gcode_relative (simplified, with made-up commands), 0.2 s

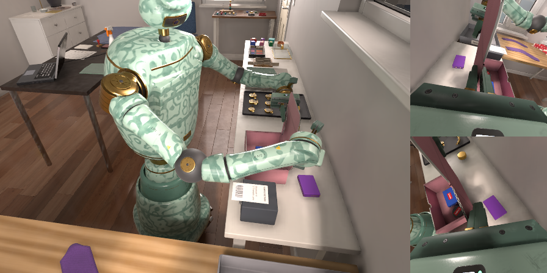R 610 -19 162, -4 73 -68, 100 5 0, 0. L 508 175 169, 33 -90 -29, -94 -35 1, 7. Base. Camera 644 -722 713, -39 70 -59, 88 48 -1

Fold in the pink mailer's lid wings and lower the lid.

T1 G91 G1 X-19.8 Y-8.0 Z-0.4 A0.0 B0.0 C0.2 S0.0
T2 G91 G1 X0.0 Y0.0 Z0.0 A0.1 B-0.2 C-0.1 S0.5
